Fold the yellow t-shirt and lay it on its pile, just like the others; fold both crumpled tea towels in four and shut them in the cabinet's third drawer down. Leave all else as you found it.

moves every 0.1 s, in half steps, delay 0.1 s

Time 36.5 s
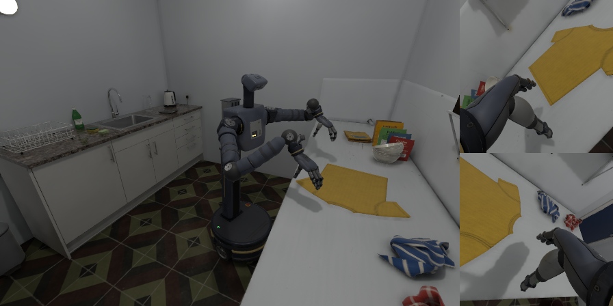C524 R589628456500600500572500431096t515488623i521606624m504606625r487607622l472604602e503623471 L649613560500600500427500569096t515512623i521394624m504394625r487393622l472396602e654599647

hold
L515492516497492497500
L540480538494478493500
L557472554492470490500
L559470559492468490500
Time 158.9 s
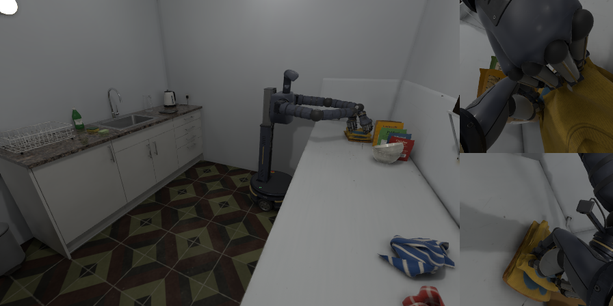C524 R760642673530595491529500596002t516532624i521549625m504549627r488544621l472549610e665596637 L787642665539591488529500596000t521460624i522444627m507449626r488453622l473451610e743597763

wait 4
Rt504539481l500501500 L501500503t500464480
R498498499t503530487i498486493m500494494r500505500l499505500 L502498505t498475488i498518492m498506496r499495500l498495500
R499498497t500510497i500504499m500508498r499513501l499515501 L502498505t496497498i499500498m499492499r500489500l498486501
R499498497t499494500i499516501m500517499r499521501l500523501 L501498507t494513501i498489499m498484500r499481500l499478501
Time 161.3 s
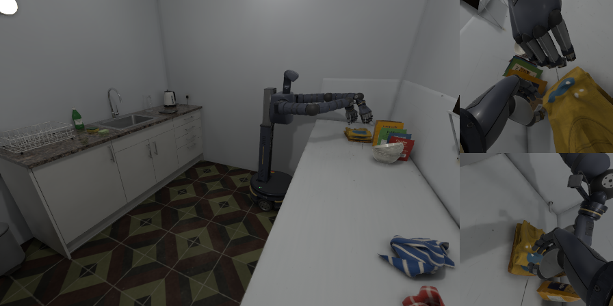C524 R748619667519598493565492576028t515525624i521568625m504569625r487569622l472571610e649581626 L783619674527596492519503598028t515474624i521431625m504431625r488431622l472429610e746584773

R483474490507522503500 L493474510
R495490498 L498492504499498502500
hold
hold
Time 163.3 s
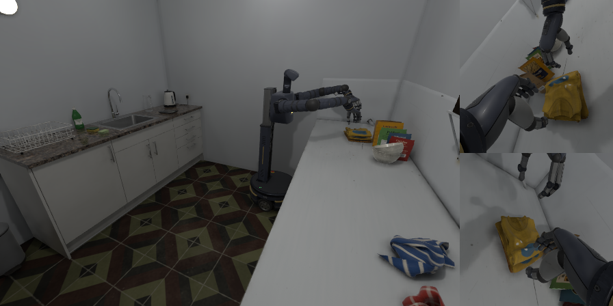C524 R754619666512599495593491537048t515516624i521578625m504579625r487579622l472581610e651575628 L773603709522596484480520596060t515491624i521416625m504415625r488415622l472413610e746578813

R533518504505536502500 L466494586488476508500
R532520501505536502500 L464498585489476506500
R531518503505536502500 L462500584489474506500
R531516505505538502500e536490532 L460504583489474506500
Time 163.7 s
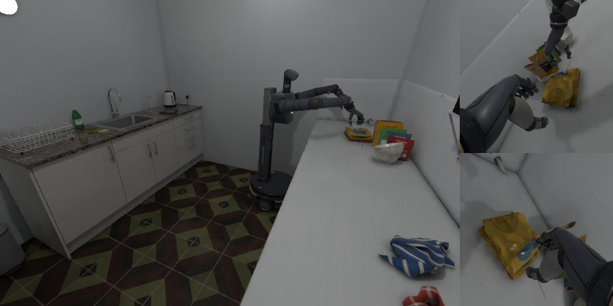C524 R761623667509600496599492510048t515516624i521578625m504579625r487579622l472581610e658573633 L766602727521595479461528588060t515491624i521416625m504415625r488415622l472413610e738581834

R532516506505536502500e536486536 L459508582489474506500
R533518504504536502500e538494537 L459510582489474506500
R531518503503534503500 L459510576490476507500
R497496503500494500500 L499500502500500500500
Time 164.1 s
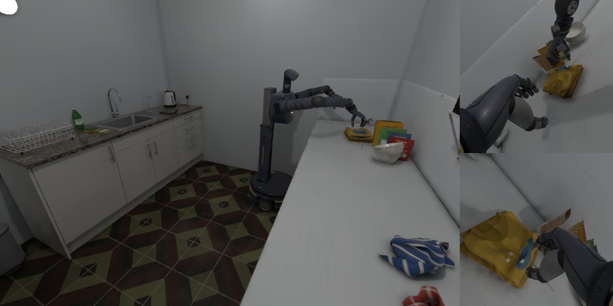C524 R768627667506600498598494483048t515516624i521578625m504579625r487579622l472581610e666572641 L759603740522594475448533579060t515491624i521416625m504415625r488415622l472413610e727585850

hold
hold
L498502504
hold
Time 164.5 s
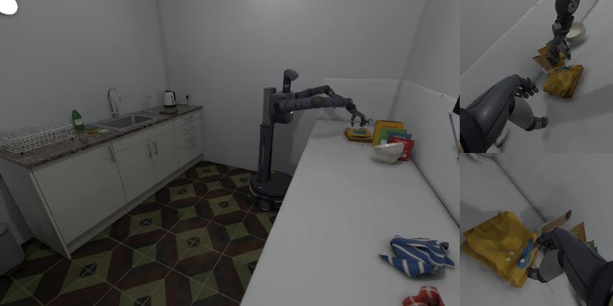C524 R766626668506600498599494489048t515515624i521578625m504579625r487579622l472581610e665572640 L758603741522594475448533579060t515491624i521416625m504415625r488415622l472413610e727585850

L502500501
hold
hold
hold
Le503510497
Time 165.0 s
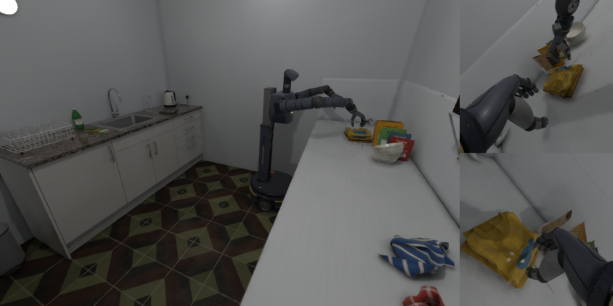C524 R767626668506600498599494489048t515515624i521578625m504579625r487579622l472581610e665572640 L759603741522594475448533579060t515491624i521416625m504415625r488415622l472413610e727585850

Le507520494
Le508522493
Le510528492
Le511528490
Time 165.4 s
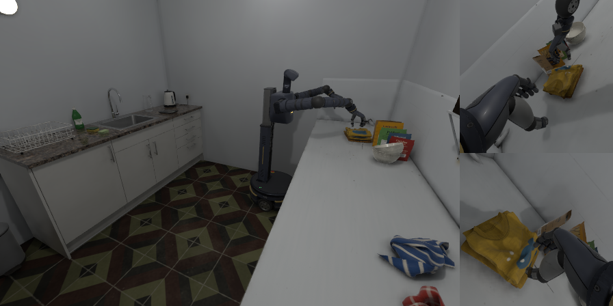C524 R766626668506600498599494489048t515515624i521578625m504579625r487579622l472581610e665572640 L758603741522594475448532579060t515491624i521416625m504415625r488415622l472413610e728589849

hold
hold
R501500503
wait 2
R509510504500504500500
R519522506500510500500
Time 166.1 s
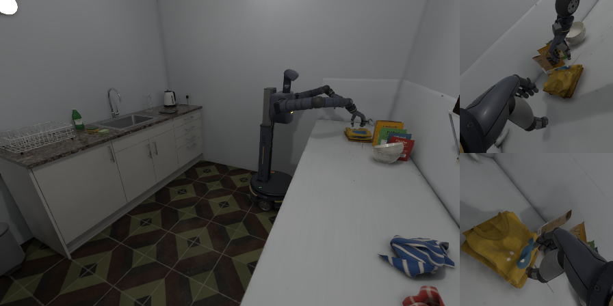C524 R767627668506600498599493488048t515515624i521578625m504579625r487579622l472581610e666573640 L758603741522594475448533579060t515491624i521416625m504415625r488415622l472413610e728589849

R523526508501512503500
R521524507501510503500
R521524507500510500500
R521526507500510500500
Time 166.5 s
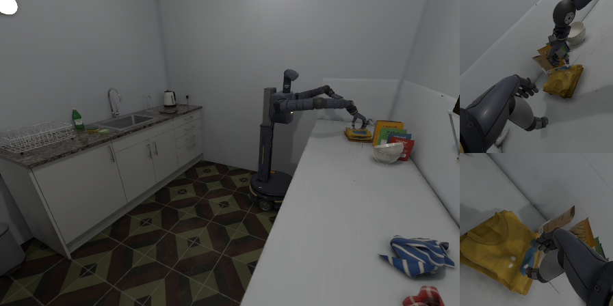C524 R772632669505600499598495480048t515516624i521578625m504579625r487579622l472581610e671576645 L758603741522594475448533579060t515491624i521416625m504415625r488415622l472413610e728589849

R512522503500508500500
R504518500
R499516497500500500500
R499516497
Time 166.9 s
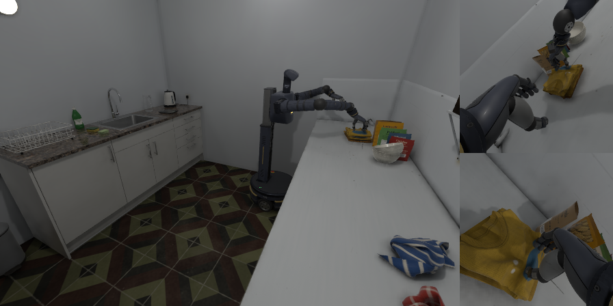C524 R773637669505600499597495476048t515516624i521578625m504579625r487579622l472581610e672578646 L758603741522594475448533579060t515491624i521416625m504415625r488415622l472413610e728589849

R499516497
R499516497
R499516497
R501516498
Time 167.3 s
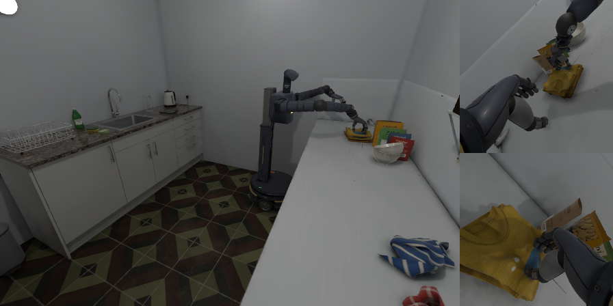C524 R773640668505600499597495477048t515516624i521578625m504579625r487579622l472581610e672580645 L758603741522594475448533579060t515491624i521416625m504415625r488415622l472413610e728589849

R501516498e500502500
R499516497
R500510500
R499504502
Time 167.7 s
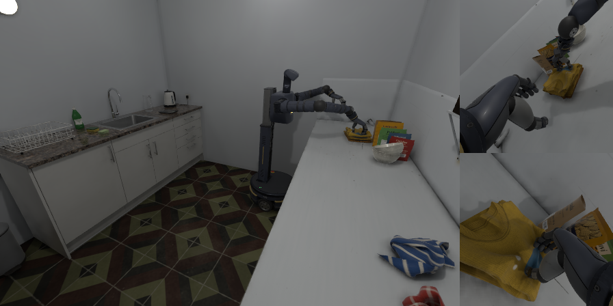C524 R772643667505600499597495477048t515515624i521578625m504579625r487579622l472581610e672580645 L758603740522594475448533579060t515491624i521416625m504415625r488415622l472413610e728589849

R499484502
R500466500
R500456500
R500454500
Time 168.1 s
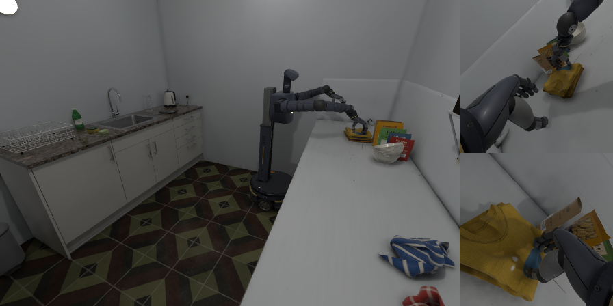C524 R772639667505600499597495477048t515515624i521578625m504579625r487579622l472581610e672579645 L758603740522594475448533579060t515491624i521416625m504415625r488415622l472413610e728589849

R499454502
R498460499
R500474500
hold
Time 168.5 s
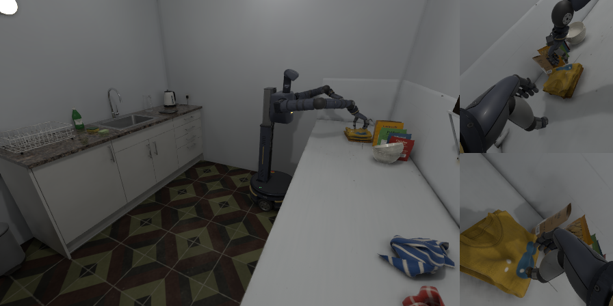C524 R772629666505600499597495477048t515515624i521578625m504579625r487579622l472581610e670575644 L758603740522594475448533579060t515491624i521416625m504415625r488415622l472413610e728589849

hold
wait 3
R502500505
Re500492504
R500500504
